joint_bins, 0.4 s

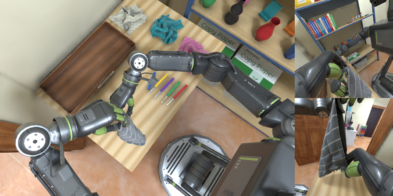R joints 74 18 -63 64 119 -73 -30, 506 38 163, -43 34 -83, 27 93 25, 0, tips 16 44 122, 21 57 125, 4 55 124, -13 52 122, -27 54 109. L joints 93 20 -52 51 131 -109 -44, 473 83 360, -38 -24 -89, 22 91 -34, 0, tips 15 -43 123, 20 -55 125, 5 -49 124, -13 -47 122, -28 -50 109. Torso joints 383. Base. Camera 375 97 933, 14 -21 -97, -81 -59 1

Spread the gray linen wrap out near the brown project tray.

128 160 125 171 122 154 154 0 128 129 127 128 128 128 128 128 128 128 127 128 128 128 128 117 156 133 172 121 164 160 0 128 128 128 128 128 128 128 128 128 128 128 128 128 128 128 128 128 128 128
